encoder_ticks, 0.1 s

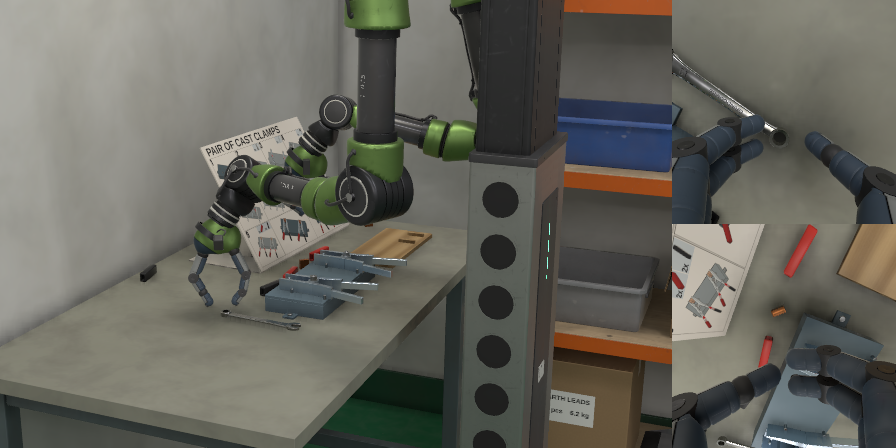R joints -7 -22 124 13 -64 159, 378 -160 929, 0 0 -100, -90 -44 0, 4, tips 0 -11 129, 12 10 131, -12 10 131. L joints -24 -8 97 -35 -75 -129, 413 149 842, -15 15 -98, 89 45 -7, 34, tips 0 26 146, 12 -25 147, -12 -25 147. Torso joints 739. Base. Camera -558 1832 1549, 38 -88 -28, -92 -40 0
1964,1794,3460,2198,1320,3859,4,0,-11,129,12,10,131,-12,10,131,1771,1963,3155,1649,1195,584,34,0,26,146,12,-25,147,-12,-25,147,739,0,0,2048

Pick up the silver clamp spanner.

1953,1795,3459,2199,1320,3858,6,0,-13,129,12,12,131,-12,12,131,1779,1955,3172,1646,1193,587,34,0,26,146,12,-25,147,-12,-26,147,739,0,0,2048
